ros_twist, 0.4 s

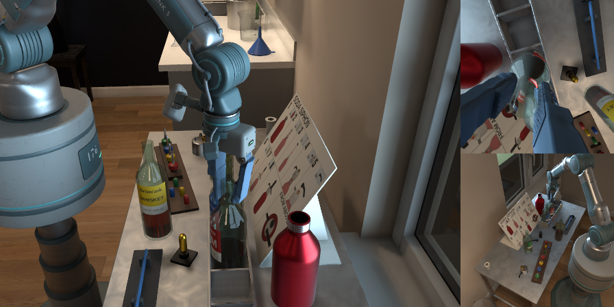R 537 -309 239, -2 0 -100, -88 48 1, 27. Base. Camera 581 -978 707, -4 87 -50, 100 3 -1

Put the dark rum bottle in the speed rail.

twist: {linear: {x: -0.001, y: -0.001, z: -0.012}, angular: {x: 0.00, y: 0.00, z: 0.00}}
gripper: {position: 0.045}
cmd_vel: {linear: {x: 0.000, y: 0.000}, angular: {z: 0.000}}
